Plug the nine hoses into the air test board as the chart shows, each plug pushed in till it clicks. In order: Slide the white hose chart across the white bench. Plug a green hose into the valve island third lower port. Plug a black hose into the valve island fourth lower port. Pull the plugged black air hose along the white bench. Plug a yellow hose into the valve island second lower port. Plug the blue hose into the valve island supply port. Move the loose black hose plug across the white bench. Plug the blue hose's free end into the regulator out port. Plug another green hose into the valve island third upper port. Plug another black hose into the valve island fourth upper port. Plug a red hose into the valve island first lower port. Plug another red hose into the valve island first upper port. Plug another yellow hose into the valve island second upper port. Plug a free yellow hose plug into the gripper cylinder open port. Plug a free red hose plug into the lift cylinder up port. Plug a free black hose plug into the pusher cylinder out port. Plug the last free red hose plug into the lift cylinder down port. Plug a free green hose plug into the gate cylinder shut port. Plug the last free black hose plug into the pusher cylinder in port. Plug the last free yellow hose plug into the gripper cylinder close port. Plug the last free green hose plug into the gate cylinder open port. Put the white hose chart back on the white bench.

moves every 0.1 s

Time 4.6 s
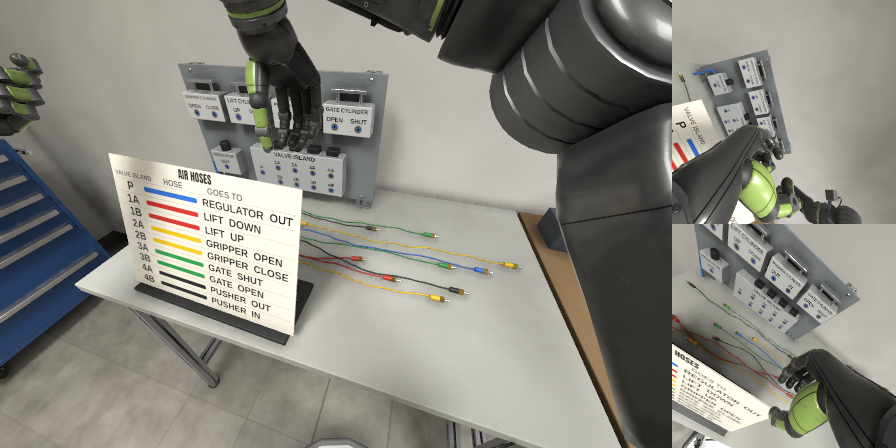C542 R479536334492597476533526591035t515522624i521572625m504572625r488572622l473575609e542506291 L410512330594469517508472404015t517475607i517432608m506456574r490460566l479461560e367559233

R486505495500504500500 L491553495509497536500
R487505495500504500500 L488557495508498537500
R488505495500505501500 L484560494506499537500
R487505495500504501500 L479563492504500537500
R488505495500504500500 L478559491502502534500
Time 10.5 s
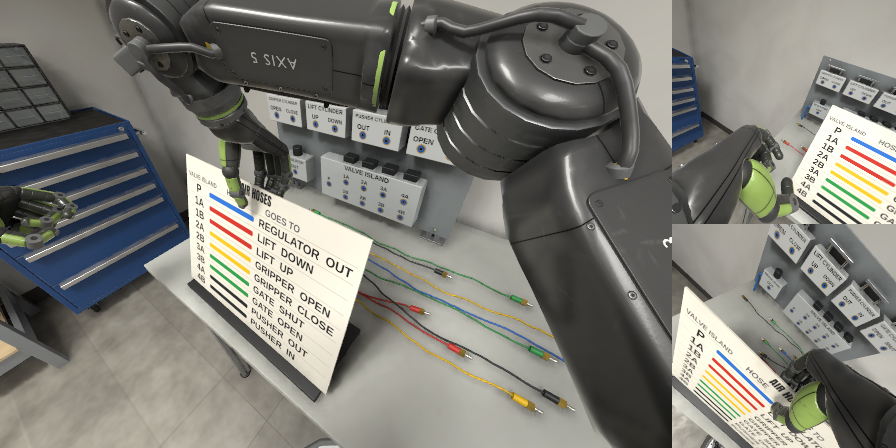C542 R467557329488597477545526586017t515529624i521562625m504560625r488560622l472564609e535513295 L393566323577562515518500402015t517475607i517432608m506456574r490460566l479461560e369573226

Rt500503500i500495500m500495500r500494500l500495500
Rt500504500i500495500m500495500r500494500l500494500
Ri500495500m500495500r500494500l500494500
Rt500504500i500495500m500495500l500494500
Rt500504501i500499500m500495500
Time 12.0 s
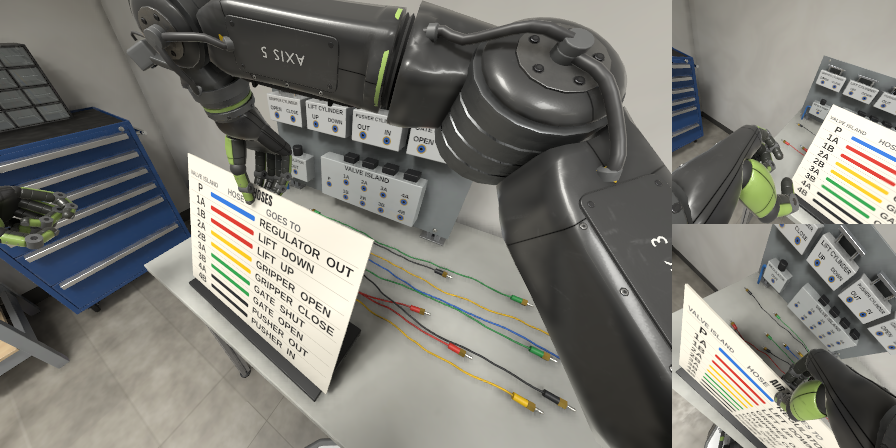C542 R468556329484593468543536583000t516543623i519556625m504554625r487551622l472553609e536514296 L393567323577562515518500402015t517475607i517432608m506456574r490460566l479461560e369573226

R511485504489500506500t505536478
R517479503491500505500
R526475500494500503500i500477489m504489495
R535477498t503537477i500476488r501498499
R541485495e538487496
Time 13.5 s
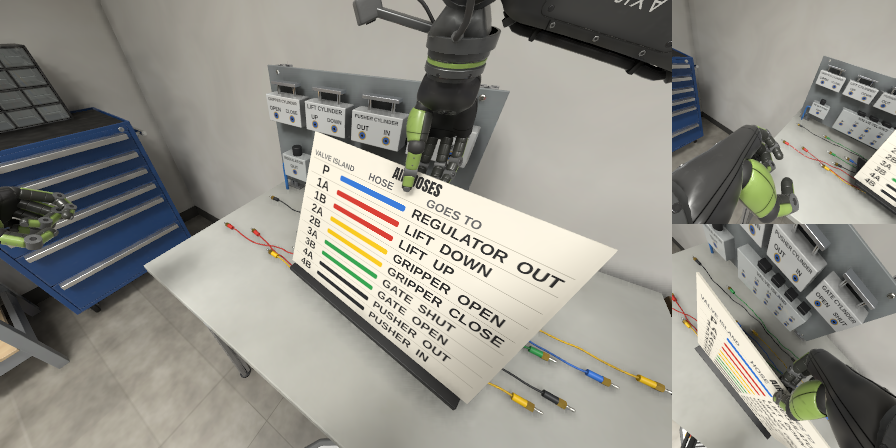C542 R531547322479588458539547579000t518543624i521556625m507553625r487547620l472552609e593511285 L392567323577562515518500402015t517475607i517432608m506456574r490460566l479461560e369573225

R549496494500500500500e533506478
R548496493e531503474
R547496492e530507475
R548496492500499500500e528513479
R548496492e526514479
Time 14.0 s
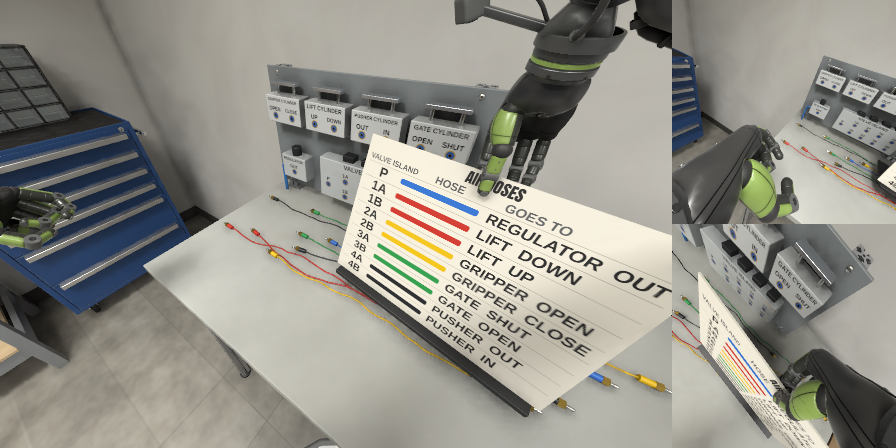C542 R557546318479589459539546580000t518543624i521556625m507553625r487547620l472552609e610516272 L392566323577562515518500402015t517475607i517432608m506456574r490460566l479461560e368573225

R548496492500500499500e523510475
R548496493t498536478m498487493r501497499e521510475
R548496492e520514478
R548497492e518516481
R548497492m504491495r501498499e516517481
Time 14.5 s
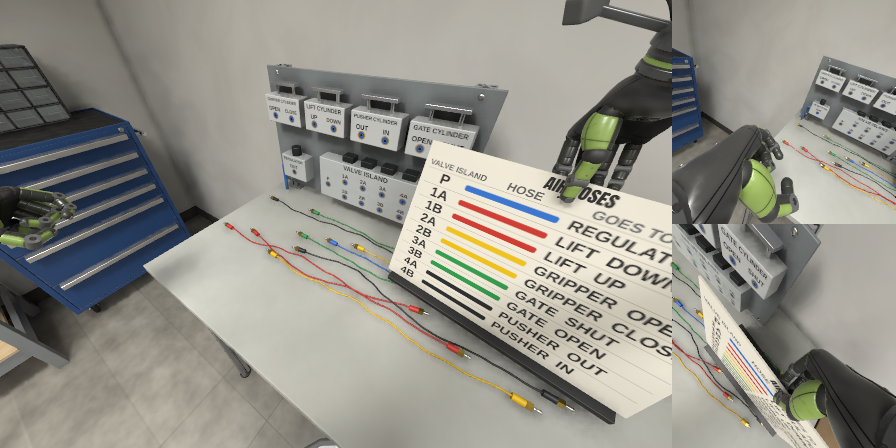C542 R583547314480589459539545580000t517543624i521556625m501551624r488546620l472552609e622524259 L392566323577562515518500402015t517475607i517432608m506456574r490460566l479461560e368573226

R547496493500499500500e514516483
R546496494e512516485
R545496496500500499500e509512487
R542497503501500499500e505508491
R539497512503500498500t497536478m499488493e502504497
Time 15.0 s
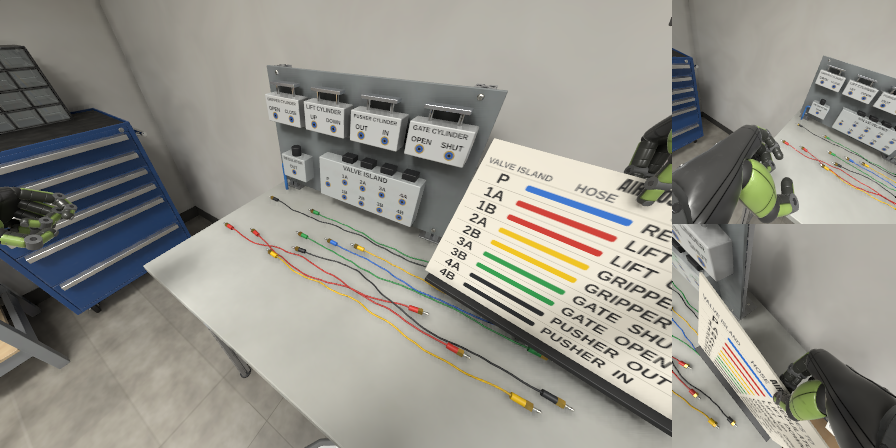C541 R607547314481590461539543581000t517543624i521556625m506553625r488547620l472552609e627532252 L392566323577562515518501402015t517475607i517432608m506456574r490460566l479461560e368573226

R535498522504500497500e498499503
R532498530505500497500
R530499534506500496500m500489495
R528499534507500496500
R527499533507500497500
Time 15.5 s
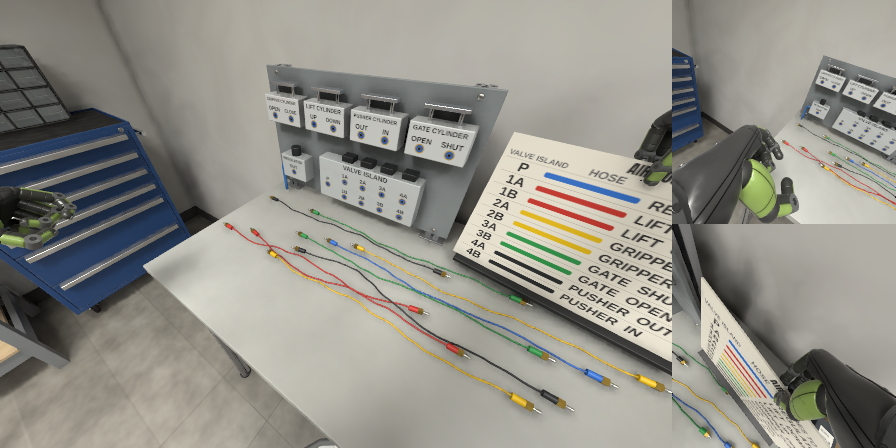C542 R626548331486594470541533585000t516543624i521556625m502551624r488547620l472552609e625530257 L392566323577562515518500402015t517475607i517432608m506456574r490460566l479461560e368573225

R524500530506500497500
R518503523505499497500
R512506515504500498500
R507507509t497535479i498475488m503491495
R503506506
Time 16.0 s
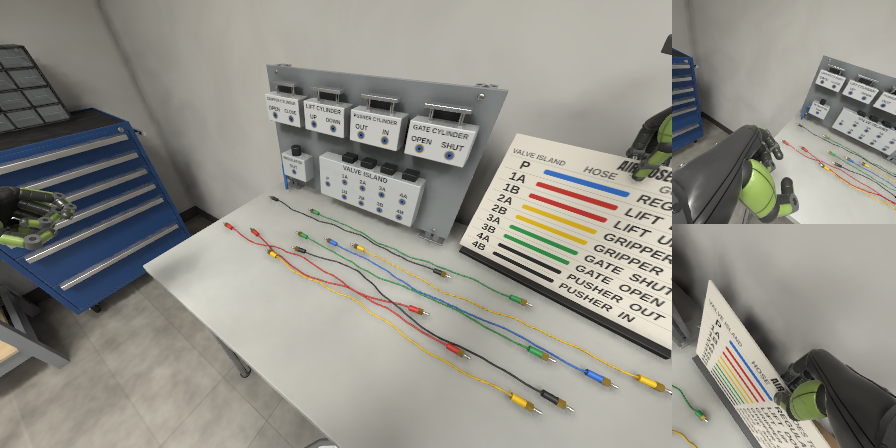C542 R634553341488596476542527587000t516543623i521556625m503551624r488547620l472552609e623530262 L392566323577562515518500402015t517475607i517432608m506456574r490460566l479461560e368574225

R503503506
R503503507
R502504508
R502504508500499500500
R503503506
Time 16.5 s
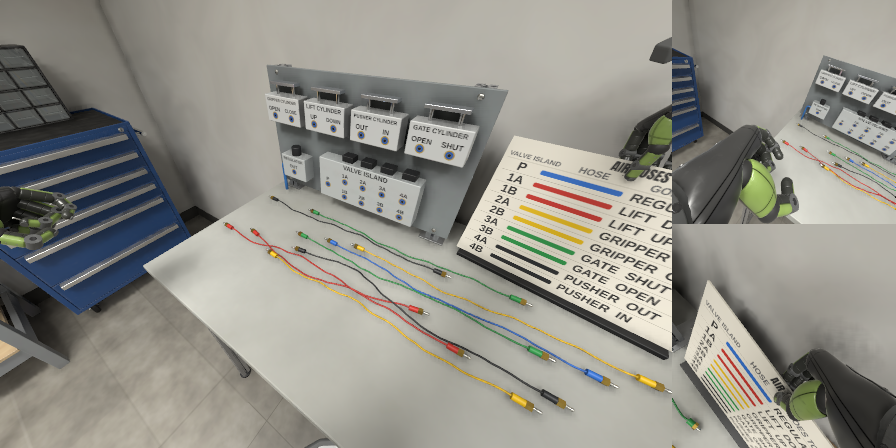C542 R637555345489596476542526587000t516543623i522556626m504552624r488548621l472552609e622530266 L392566323577562515518500402015t517475607i517432608m506456574r490460566l479461560e368573225

R503500504
hold
R499498499
hold
R499497499t496535479i498475487
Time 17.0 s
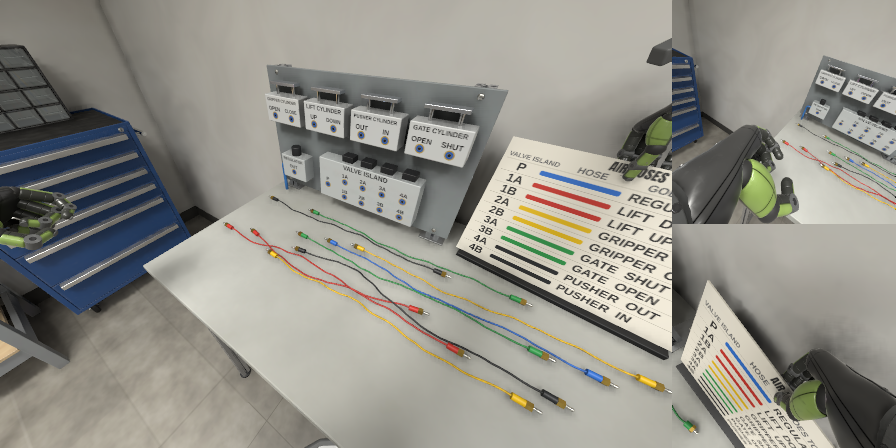C542 R638556346489596476542526587000t516543623i522556626m504552624r488548621l472552609e621530267 L392566323577562515518500402015t517475607i517432608m506456574r490460566l479461560e368573226

hold
R500496499500500500500
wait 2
Rt496534479i499474486
R500496499500500500500
hold
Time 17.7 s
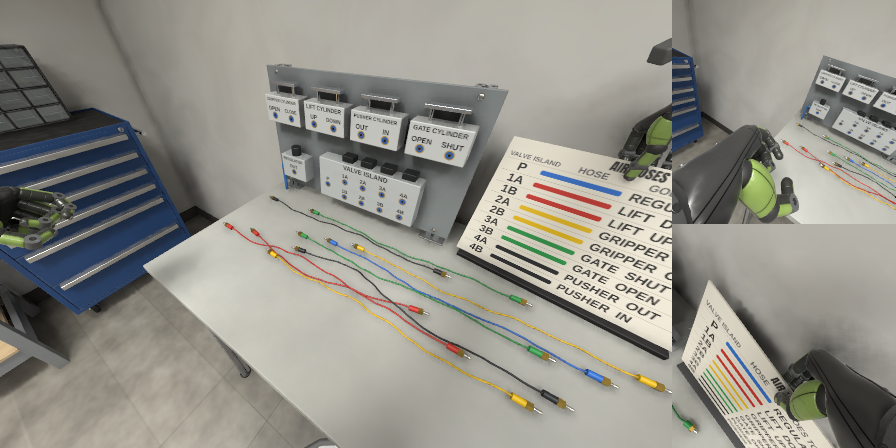C542 R638556346489596476542527587000t516543623i521556625m504552625r488548621l472552609e620530268 L392566323577562515518500402015t517475607i517432608m506456574r490460566l479461560e368573225

R499496499
hold
Rt497533482i498476488
R499499498t496517493i499488495m501495498r500498499
Rt500499500i499500500m500501500r500501500
Rt500498500i499502500m500503500r500503500l500503500
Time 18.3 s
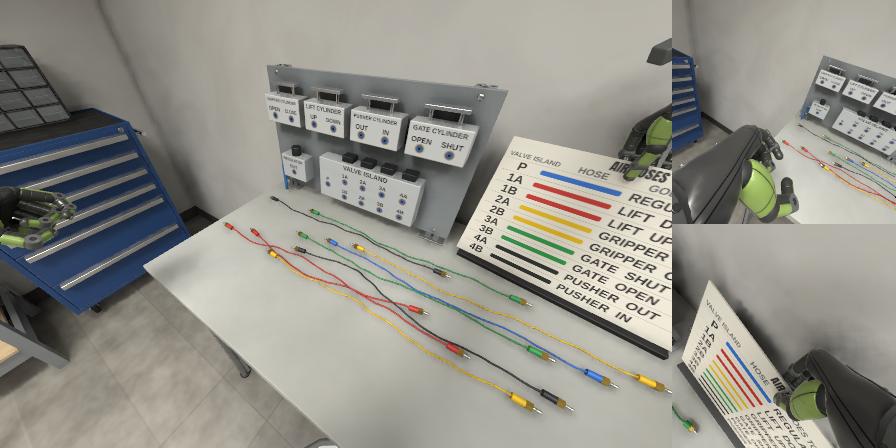C542 R638556346489596476542527587000t516542624i520558626m504553625r488549621l472552609e621530268 L392566323577562515518500402015t517475607i517432608m506456574r490460566l479461560e368573226

R499499499t500496500i500504500m500504500r500505500l500505500
Rt499487500i501511499m500513500r500513500l499515500
Rt499482500i501517498m500521500r499524500l500517500
Ri501516498m500519499r500524500
Ri500506500m500508500r500512500l501510500
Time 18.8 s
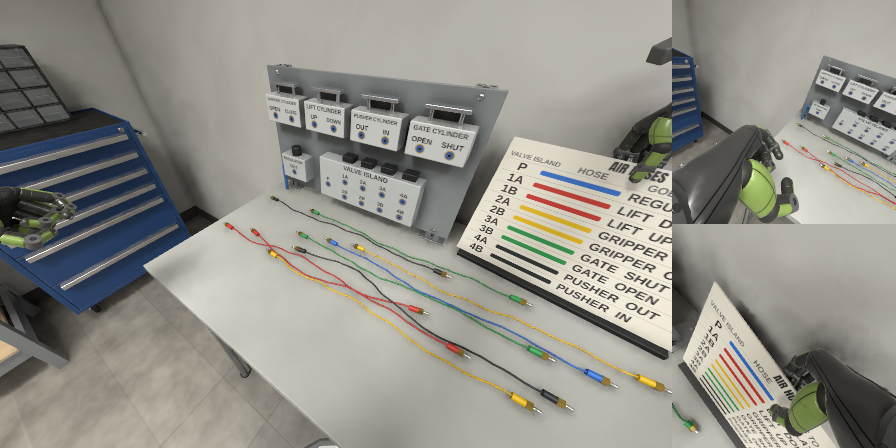C541 R638555346489596476542527587037t515524624i521577624m504575625r488575621l472570609e621530268 L392566323577562515518500402015t517475607i517432608m506456574r490460566l479461560e368573226

Rt500496500i500498501m500499500r500501500
Ri500495501
R501497499 L503499503
R500493499501500500500 L507499509
R500485500 L513499519
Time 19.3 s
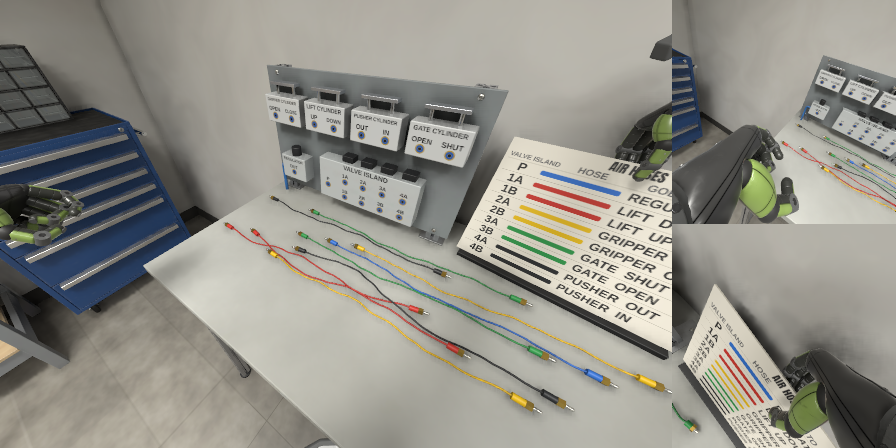C541 R638554346489597476542526587036t515522624i521572625m504573625r487573621l472575610e620530268 L394566326577562515518500402015t517475607i517432608m506456574r490460566l479461560e368572227

R500477500 L520499529
R497472496501500501500 L527499531
R492472488 L533499525
R484476478502499502500 L537499510
R476483469503497504500 L541499493500500499500
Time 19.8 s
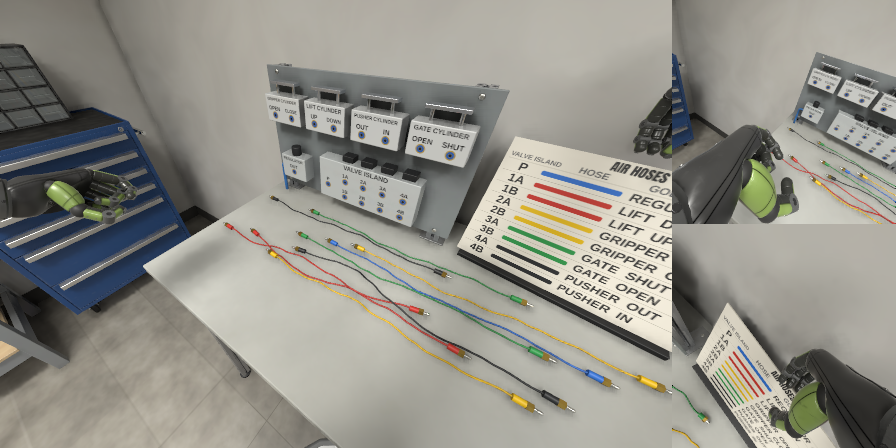C542 R633541340487597479540525588036t515522624i521572625m504573625r487573621l472575610e619525265 L411567337577562514518500402016t517475607i517432608m506456574r490460566l479461560e366559233

R467494470504497505500 L543499480
R459505480504497506500 L544498473
R453514492503496506500 L540499473
R449521502503496506500 L534501476
R447524507503496506500e504508497 L522500484
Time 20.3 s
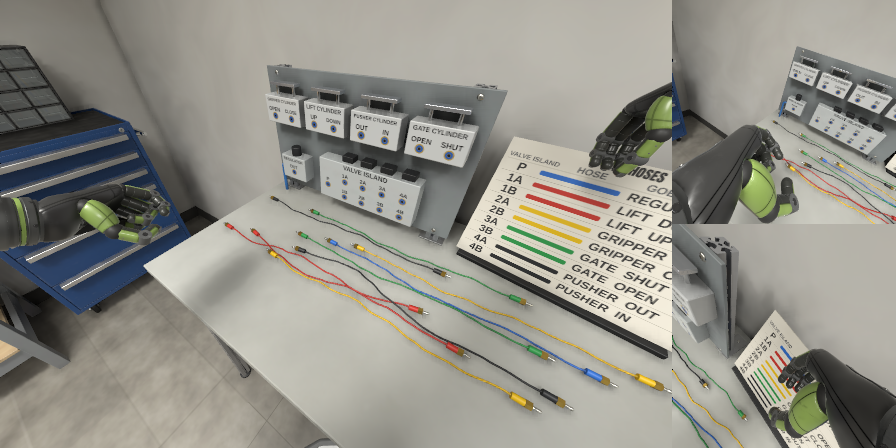C541 R608547334479597485532521592036t515522624i521572625m504573625r487573621l472575610e627533256 L432567324578561514518500402016t517475607i517432608m506456574r490460566l479461560e366567230

R446525508503496507500e502506499 L509500493
R445525507504497507500e501506503
R446526507504497506500e500506505
R446525507504496506500e498503508
R446526508504496507500e495500512 L500499500
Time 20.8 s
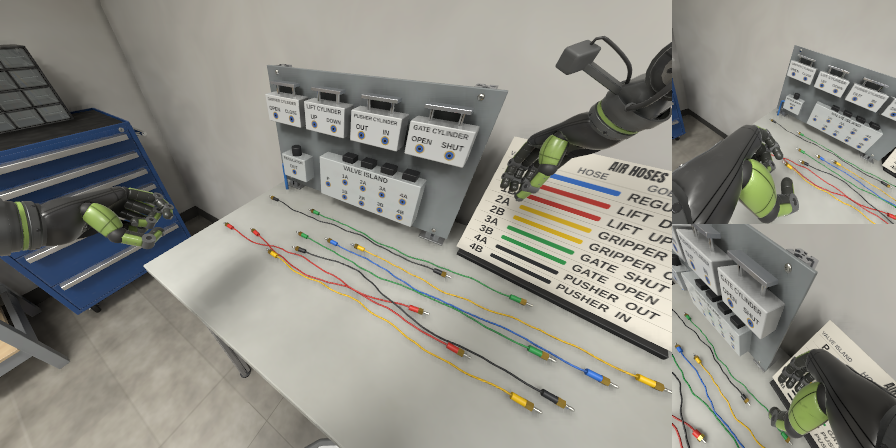C541 R579560339470595490523518596036t515522624i521572625m504573625r487573621l472575610e627535258 L433567323578561514518500402016t517475607i517432608m506456574r490460566l479461560e367567230

R446525508504497507500
R446526507503497506500
R446526507503496506500
R446526507504496507500
R447525507504497507500
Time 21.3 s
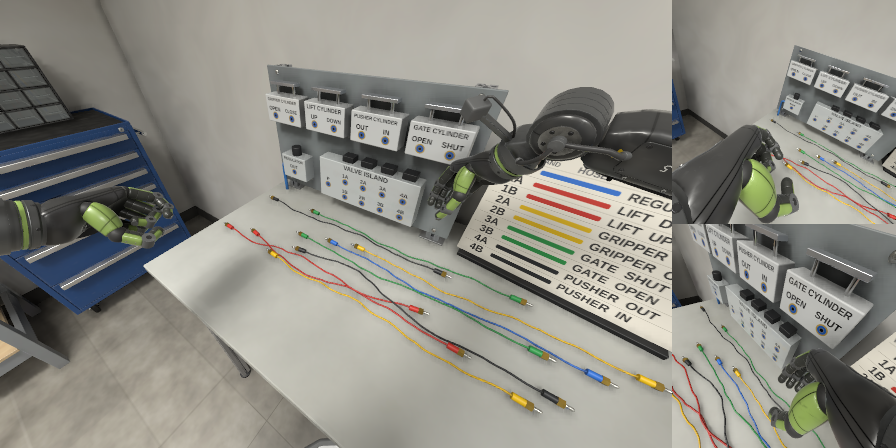C542 R549574343460591493515514598036t515522624i521572625m504573625r487573621l472575610e622535269 L433567323578561514518500402016t517475607i517432608m506456574r490460566l479461560e367567230

R447525507504497506500e482498527
R446526507503496506500e478498530
R446526507503496507500e476502531
R447526507503497507500e474506532
R447526506504497507500e471509532
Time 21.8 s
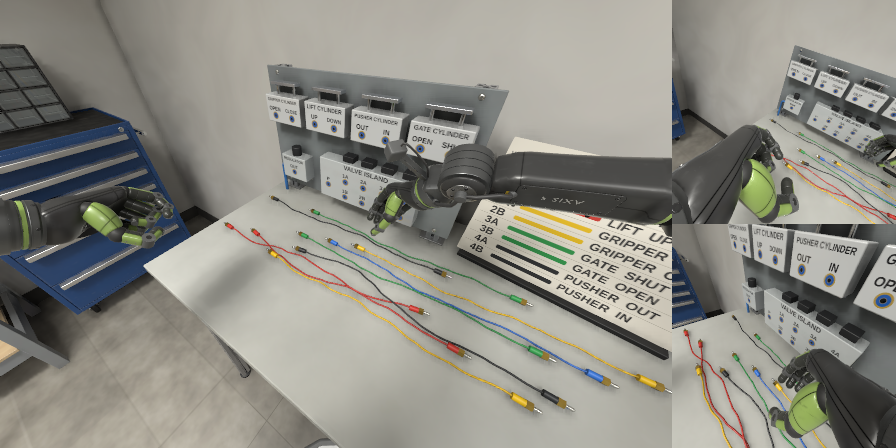C542 R520588347450587495507510599036t515522624i521572625m504573625r487573621l472575610e610535285 L433567323578561514518500402016t517475607i517432608m506456574r490460566l479461560e367567230

R447525506504496507500
R448525506503496506500
R453522506503497506500
R460520505503498505500
R473513503502499504500
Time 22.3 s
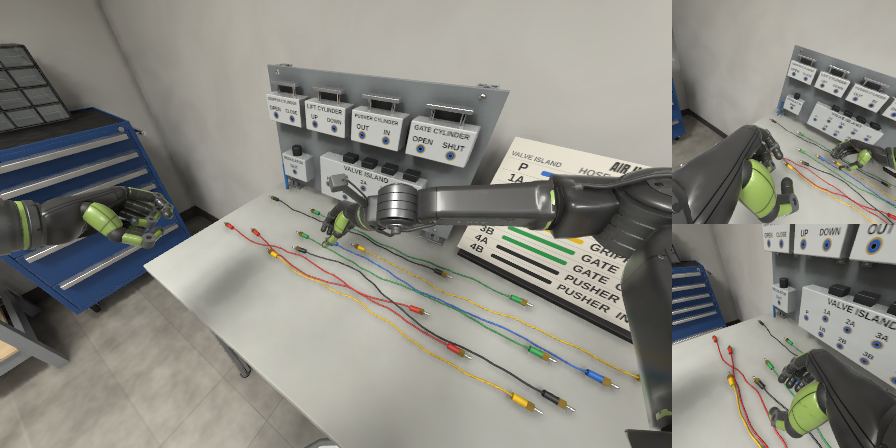C542 R495600350442582496500505600036t515522624i521572625m504573625r487573621l472575610e594544300 L433567323578561514518500402016t517475607i517432608m506456574r490460566l479461560e367567229

R489505500
hold
hold
hold
R501499500
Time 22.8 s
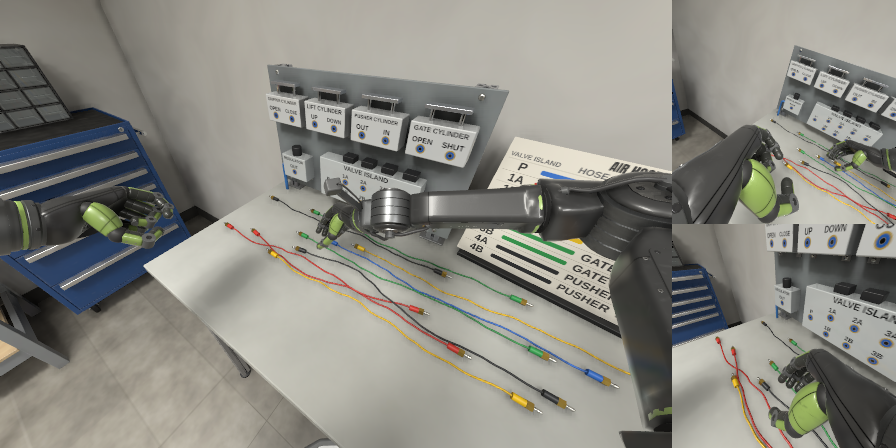C542 R493601351441581496500505600036t515522624i521572625m504573625r487573621l472575610e592546301 L433567323578561514518500402016t517475607i517432608m506456574r490460566l479461560e367567230

hold
L501500499
hold
L501499499
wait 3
Rt500496501i499506501m500494498r500498500
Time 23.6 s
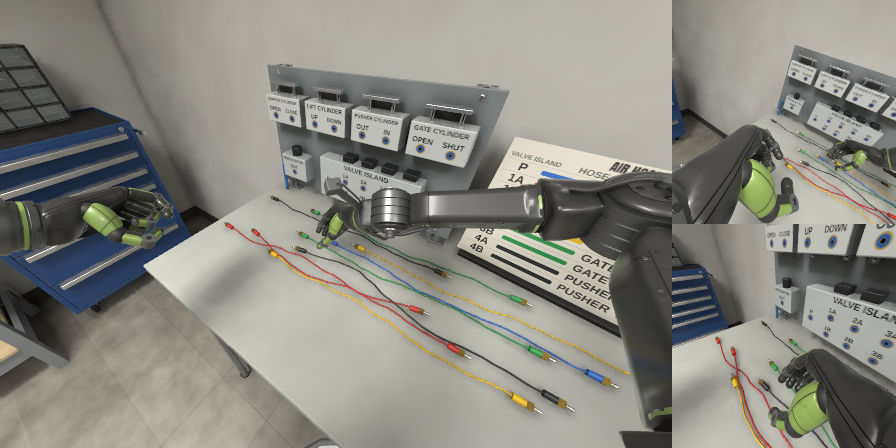C542 R493601351441581496500505600036t515522624i521572625m504572625r487573621l472575610e592546301 L433567323578561514518500402016t517475607i517432608m506456574r490460566l479461560e367567230

Rt499485502i497517502m501480485r501485493l501495499
Rt500474501i496527500m502474468r502471476l504476488
Rt500472498i495525497m502479456r502471456l507464467
Rt501480497i497516496m501490469r502484454l506472457
Ri498507498r501496474l503489466
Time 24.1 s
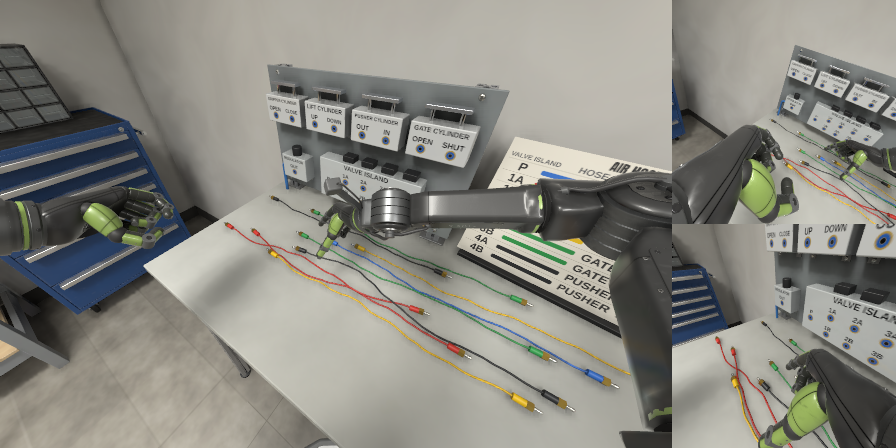C542 R493601351441581496500505600069t515490624i516604624m506543579r490540572l479538572e592546301 L433567323578561514518500402016t517475607i517432608m506456574r490460566l479461560e367567230

Rt500496499m500500494l500500482
Rr500500498l500502495
Rr500501497l500501497
B500501499
Rr500500498 B501505496
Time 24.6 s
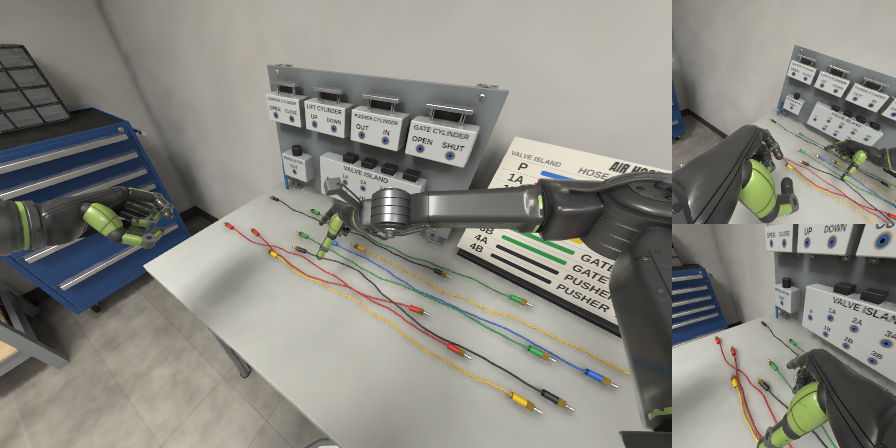C542 R493601351441581496500505600072t515487623i515605624m506543575r490541567l479539560e592546302 L433567323578561514518500402016t517475607i517432608m506456574r490460566l479461560e367567229

B503512491
B505520485
B508527478
B510534473
B511540468
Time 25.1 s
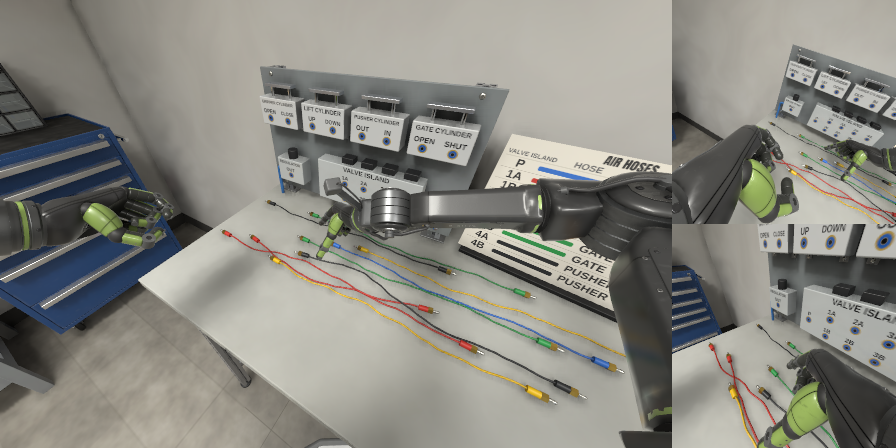C541 R493601351441581496500505600072t515487623i515605624m506543575r490540566l479539560e592546302 L433567323578561514518500402016t517475607i517432608m506456574r490460566l479461560e369567228

B513545464
B515550460
B516554457
B517557454
B518560452
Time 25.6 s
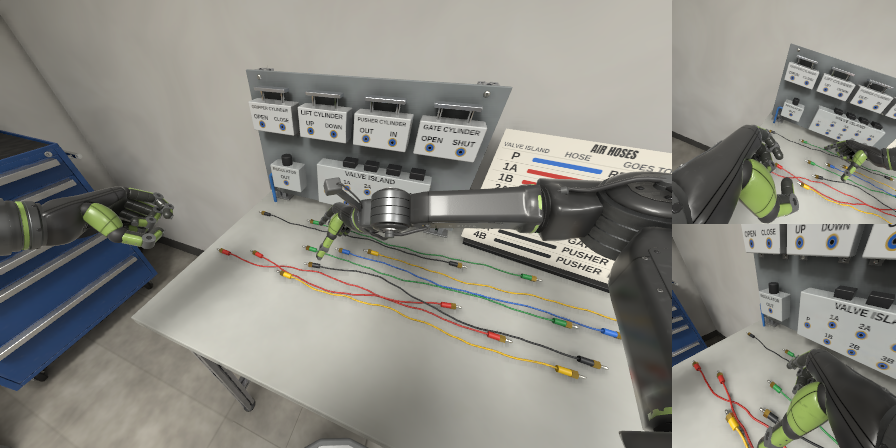C541 R493601351441581496500505600072t515487623i515605624m506543575r490540566l479539560e593546303 L433567323578561514518500402016t517475607i517432608m506456574r490460566l479461560e370567227

B518561451
B518561451
B518561451
B518560452
B517557454
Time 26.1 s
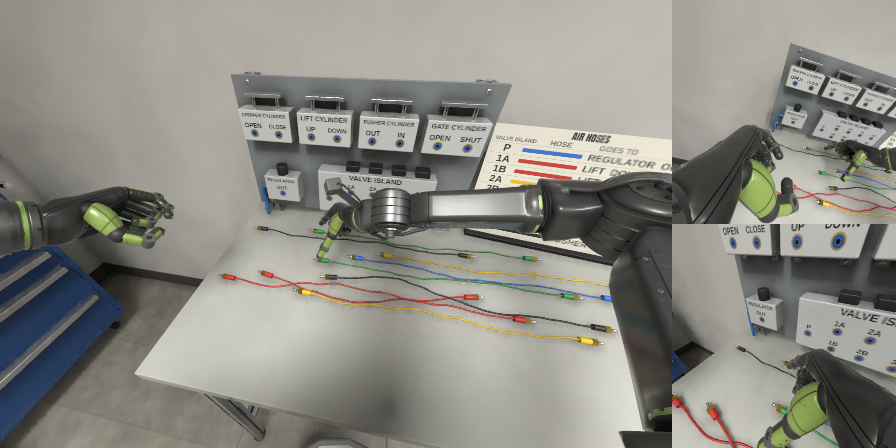C541 R493601351441581496500505600072t515487623i515605624m506543575r490540566l479539560e594546302 L433567323578561514518500402016t517475607i517432608m506456574r490460566l479461560e371567227

B516554456
B515550459
B513546464
B511540468
B510534473
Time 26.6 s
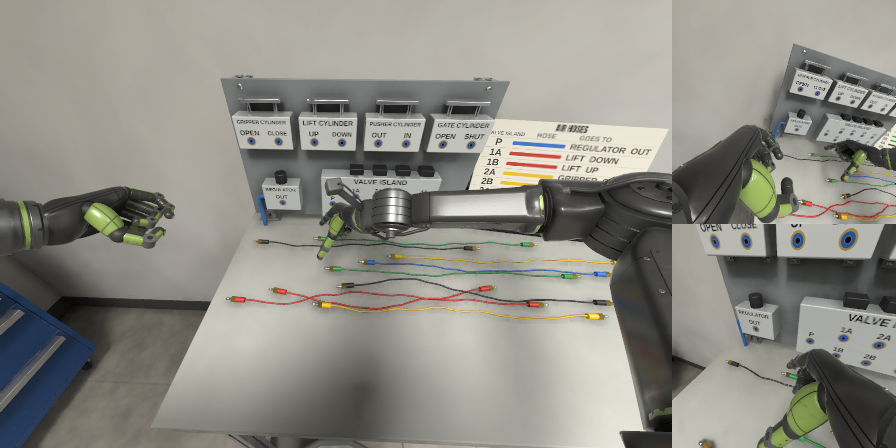C542 R494601351441581496500505600072t515487623i515605624m506543575r490540566l479539560e594546302 L434567323578561514518500402016t517475607i517432608m506456574r490460566l479461560e370567228

B508527478
B505520484
B503513490
B502506496
hold
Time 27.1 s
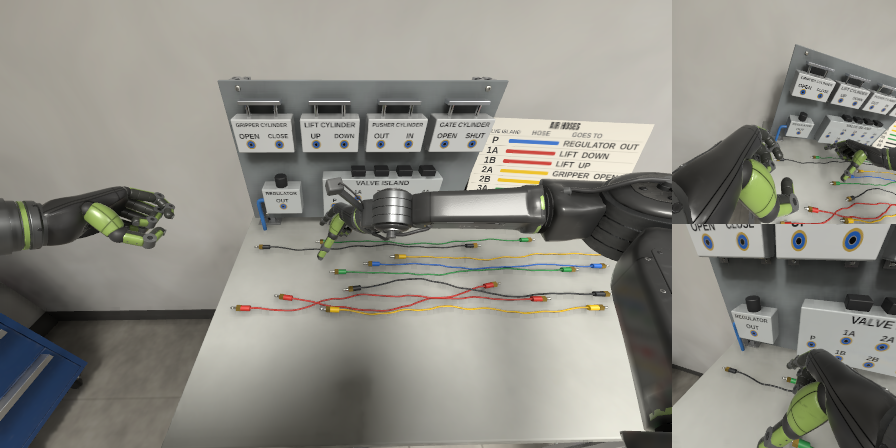C542 R494601351441581496500505600072t515487623i515605624m506543575r490540566l479539560e593546301 L434567323578561514518500402016t517475607i517432608m506456574r490460566l479461560e368567230

hold
hold
hold
hold
R500499499
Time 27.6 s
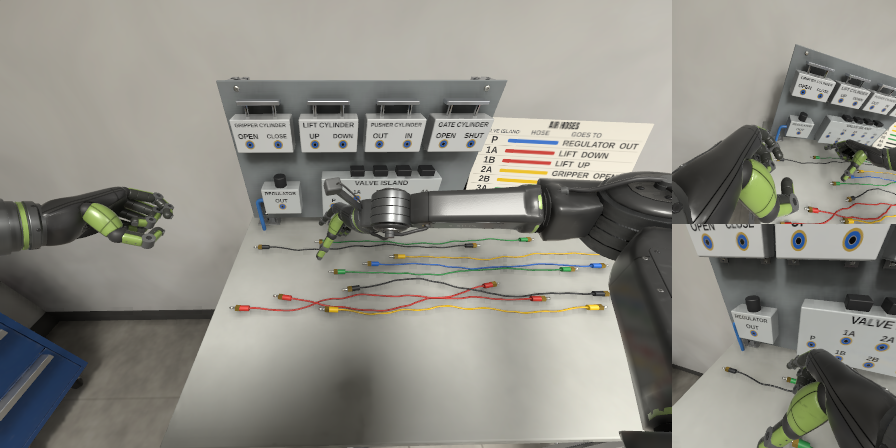C542 R493601351441581496500505600072t515487623i515605624m506543575r490540566l479539560e592546301 L433567323578561514518500402016t517475607i517432608m506456574r490460566l479461560e367567230

hold
hold
R503502501t500505501i500496501
R504506503
R506512505t500505501i500495501
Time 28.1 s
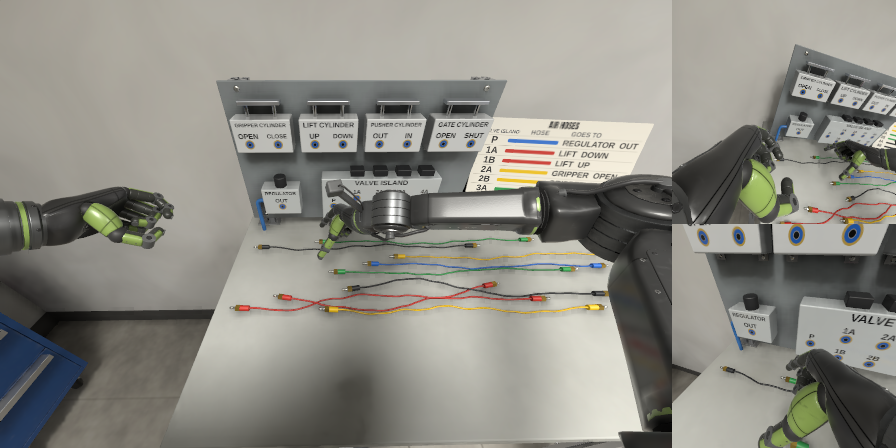C542 R494603352441581496500505600065t515492624i515602625m506543575r490540566l479539560e592547302 L433567323578561514518500402016t517475607i517432608m506456574r490460566l479461560e367567230

R509516507t500505501i500494501m500500499l500500499
R511520509t500502500i500498500
R511521510
R510519508
R508515506500499500500
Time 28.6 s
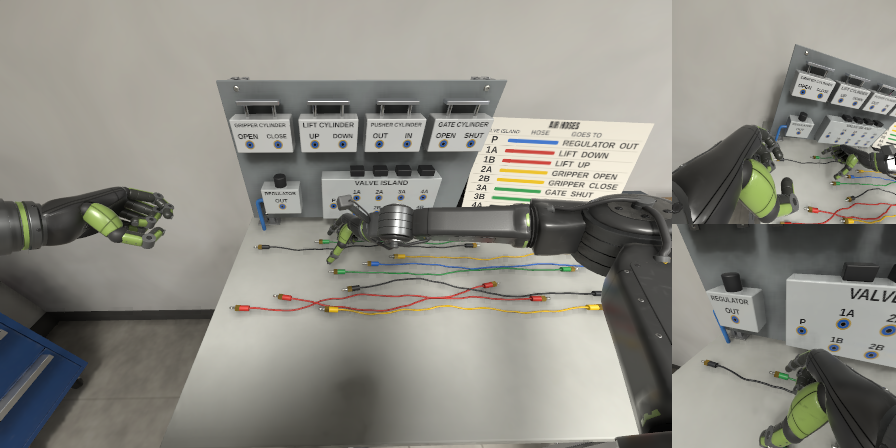C542 R499613357441581496500505600061t515495624i515599625m506543574r490540566l479539559e593553301 L433567323578561514518500402016t517475607i517432608m506456574r490460566l479461560e367567229

R505508503
hold
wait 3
L501499499
R500498500
hold
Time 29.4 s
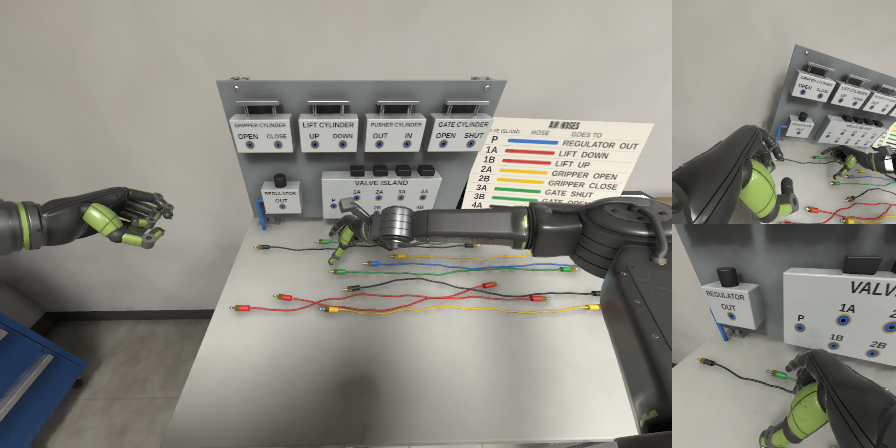C542 R499615358441581496499505600061t515495624i515599625m506543574r490540566l479539559e593554301 L433567323578561514518500402016t517475607i517432608m506456574r490460566l479461560e367567229

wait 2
R501500500
R499500502500501500500
R498501503
R497501503
R497501502
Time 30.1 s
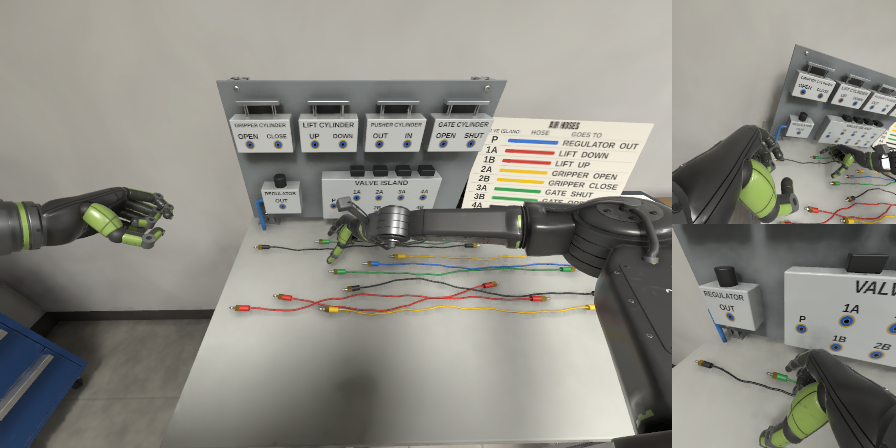C542 R498616359441581496500505600061t515495624i515599625m506543574r490540566l479539559e592555302 L433567323578561514518500402016t517475607i517432608m506456574r490460566l479461560e367567229

R498501503500501500500
R498501503
R498501503
R497501503
R497501503500501500500
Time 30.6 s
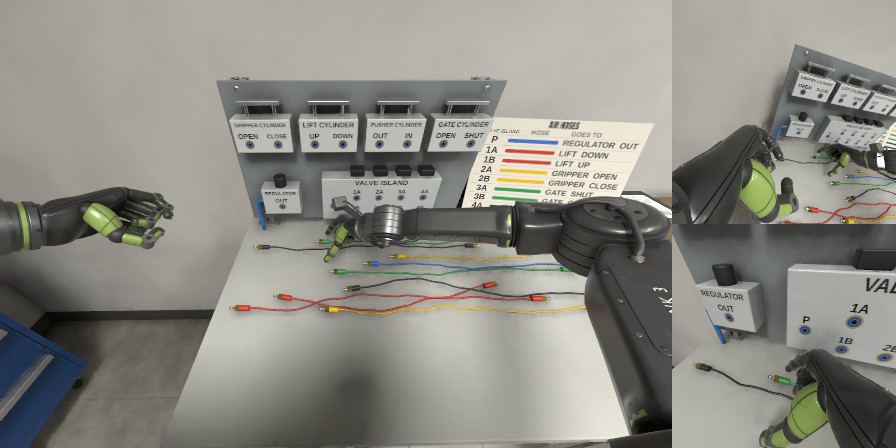C542 R496617361441581496501505600061t515495624i515599625m506543574r490540566l479539559e589556304 L433567323578561514518500402016t517475607i517432608m506456574r490460566l479461560e367567229

R498502501
R500503500
R501504500
R501505499
R501505499
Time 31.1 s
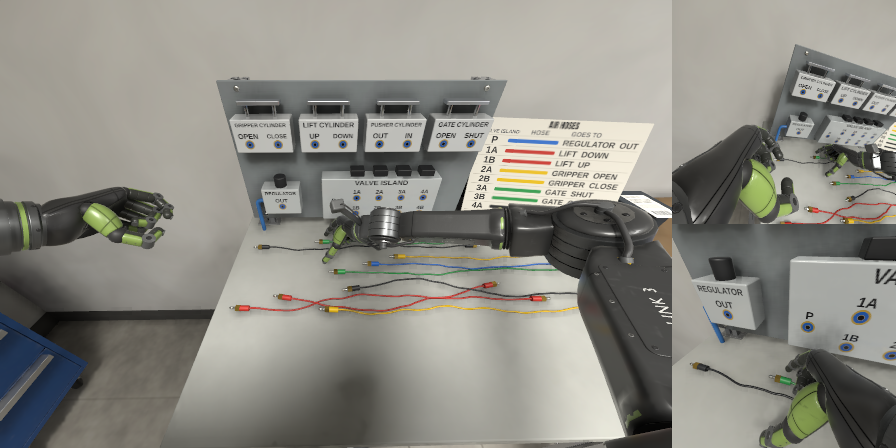C542 R496619362441581497502505600061t515495624i515599625m506543574r490540566l479539559e588557304 L433567323578561514518500402016t517475607i517432608m506456574r490460566l479461560e367567229

R501504499
R501504499
R501505499
R501505499
R501504499
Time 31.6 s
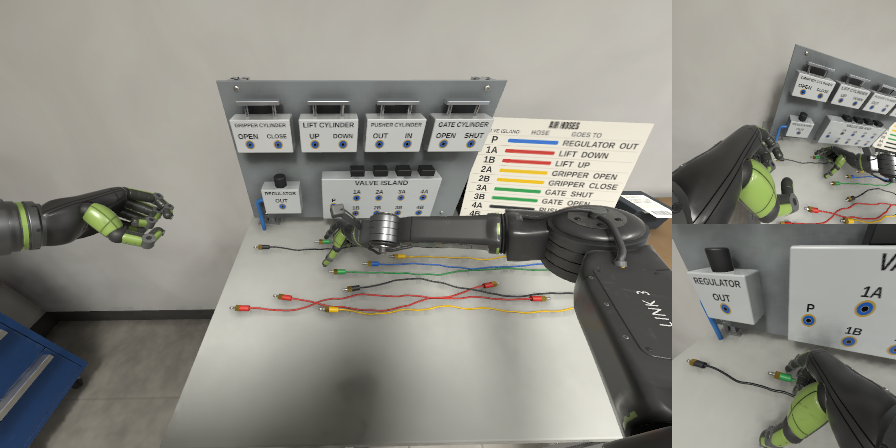C542 R496622362441581497502505600062t515495624i516599625m506543574r490540566l479539559e588560304 L433567323578561514518500402016t517475607i517432608m506456574r490460566l479461560e367567230

R501499499
R501498499
Ri499500501
hold
hold
